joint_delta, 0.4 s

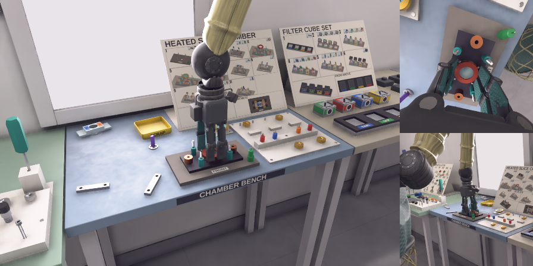R joints 139 18 3 124 -50 -21 -13, 595 -285 41, 0 0 -100, -77 63 0, 47. Torso joints 602. Base. Camera 298 285 440, 44 -76 -48, -87 -49 -2

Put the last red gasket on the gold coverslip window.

R497499499499499502500515 B500500500
